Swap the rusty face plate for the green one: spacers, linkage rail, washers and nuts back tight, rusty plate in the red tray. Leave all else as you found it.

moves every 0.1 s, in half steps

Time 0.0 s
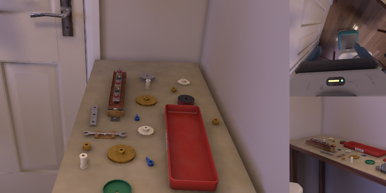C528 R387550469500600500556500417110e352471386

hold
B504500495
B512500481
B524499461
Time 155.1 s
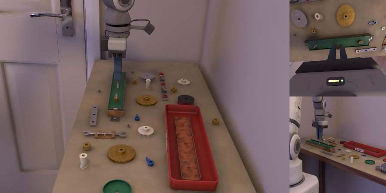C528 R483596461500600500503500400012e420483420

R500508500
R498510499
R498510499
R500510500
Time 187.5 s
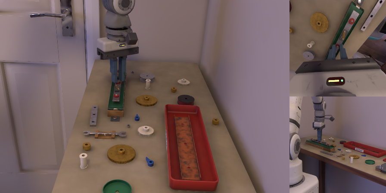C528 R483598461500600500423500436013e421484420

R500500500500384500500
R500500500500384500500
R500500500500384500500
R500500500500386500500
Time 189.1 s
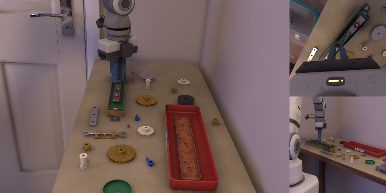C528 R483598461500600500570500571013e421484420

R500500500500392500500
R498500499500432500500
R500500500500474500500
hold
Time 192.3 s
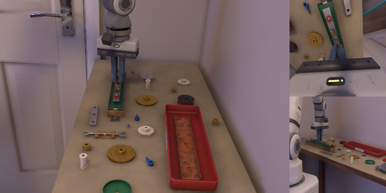C528 R483598461500600500403500526007e421484421

R500498500500608500500
R500498500500568500500
R500498500500526500500
hold
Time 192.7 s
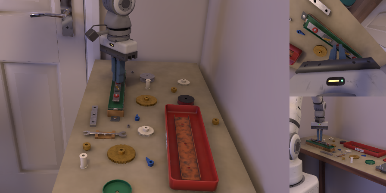C528 R483599461500600500428500570007e421484421

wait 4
R500496500
hold
hold
R499496502501494498510
R499496502501486498506
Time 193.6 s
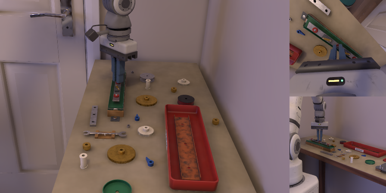C528 R483599461500600500428500570007e421484421

R499496502500464500500
R500496500500438500500
R498500499500412500500
R498500499500394500500
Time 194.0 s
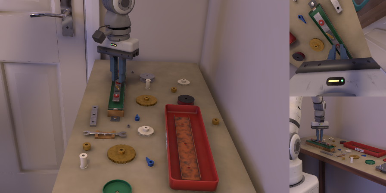C528 R483598461500600500406500534013e421484420

R500500500500386500500
R500500500500384500500
R500500500500384500500
R500500500500384500500
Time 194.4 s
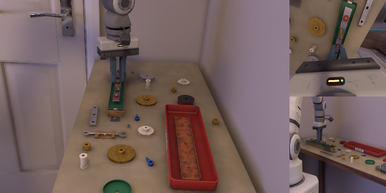C528 R483598461500600500412500453013e421484420

R500500500500384500500
R500500500500384500500
R500500500500384500500
R500500500500384500500
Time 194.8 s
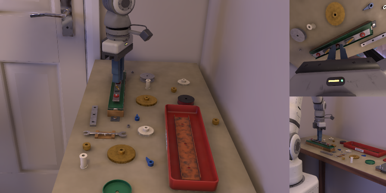C528 R483598461500600500476500403013e421484420

R500500500500384500500
R498498499498384499500
R498498499498384499500
R500500500500384500500
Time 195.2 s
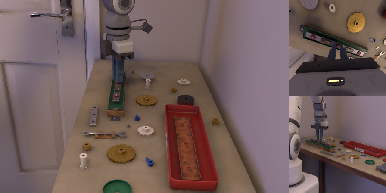C528 R483598461500600500556500417013e421484420

R500500500500384500500
R500500500500384500500
R500500500500382500500
R500500500500384500500
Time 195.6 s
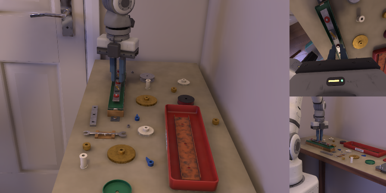C528 R483598461500600500599500487013e421484421

R500500500500384500500
R500498500500384500500
R500498500500384500500
R500500500501384498500
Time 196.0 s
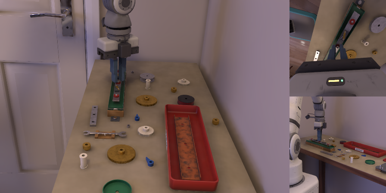C528 R483598461500600500576500565013e421484421

R498500499501384498500
R498500499500392500500
R500500500500430500500
R502500501500472500500
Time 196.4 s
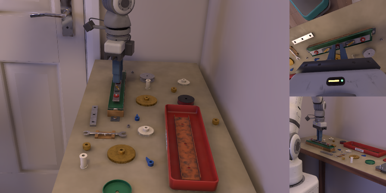C528 R483598461500600500515500599013e421484420

hold
hold
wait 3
R498500499
hold
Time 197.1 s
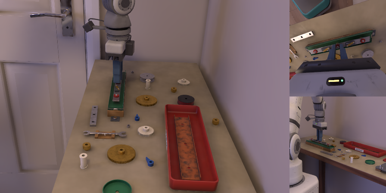C528 R483598461500600500513500599013e421484420

R500500500
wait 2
R500500500500506500487
R500500500500516500500
R500500500500538500500
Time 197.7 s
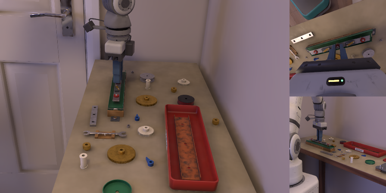C528 R483598461500600500518500598013e421484421

R500500500500562500500
R500500500500586500500
R500500500500604500500
R500500500500614500500
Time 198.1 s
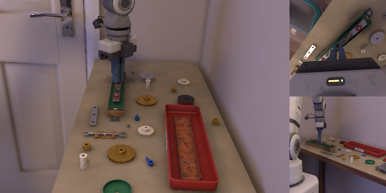C528 R483598461500600500569500572007e421484421

R500500500500616500500
R500500500500616500500
R498500499500616500500
R498500499502616501500
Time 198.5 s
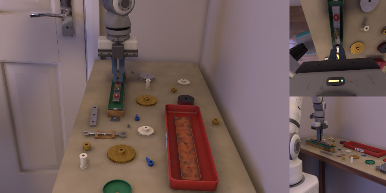C528 R483598461501600500600499497007e421484421

R498500499502616501500
R498500499501618503500
R498500499499616502500
R498500499499616502500
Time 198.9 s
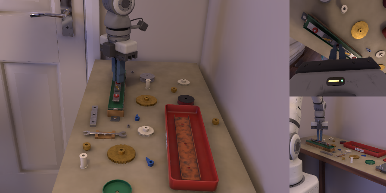C528 R483598461500600500564500423007e421484421

R498500499500616500500
R498500499502616501500
R497500501502616501500
R497500501502616501500
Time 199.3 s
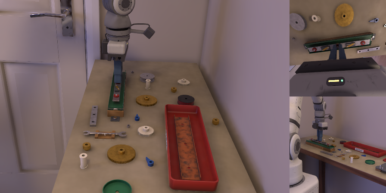C528 R483598461500600500486500401007e421484420

R497500501500616500500
R497500501502616501500
R497500501502616501500
R497500501502618501500
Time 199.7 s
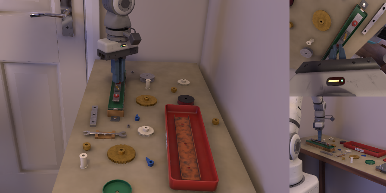C528 R483598461500600500417500444007e421484420

R497500501502618501500
R499500502502616501500
R499500502500616500500
R499500502500616500500
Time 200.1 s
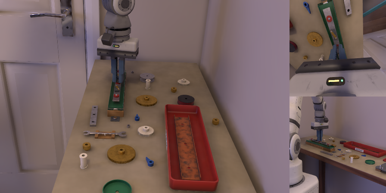C528 R483599461500600500403500525007e421484420

R499500502502608501500
R499500502502570501500
hold
R499500502500504500500
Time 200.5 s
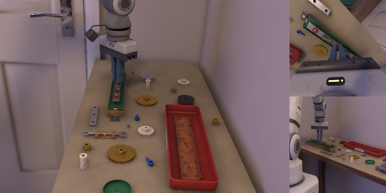C528 R483599461500600500428500570007e421484420

hold
hold
R499500502500494500510
R499500502500484500506
R499500502500462500500
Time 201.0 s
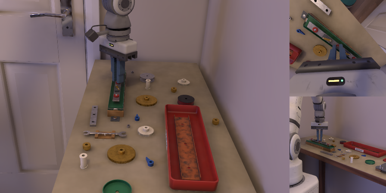C528 R483599461500600500425500567014e421484421

R500500500500438500500
R501498498500412500500
R500498500500394500500
R500500500500386500500
